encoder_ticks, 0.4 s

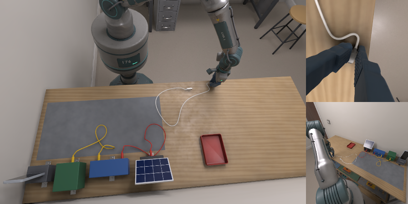R joints -45 55 86 1 40 -16, 468 446 15, -1 0 -100, -88 48 1, 11. Torso joints 253. Base. Camera 815 -99 852, -37 17 -91, 33 94 4
1532,2672,3023,2057,2498,1862,11,253,0,0,2048

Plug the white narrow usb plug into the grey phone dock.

1490,2677,3009,2017,2500,1799,10,253,0,0,2048
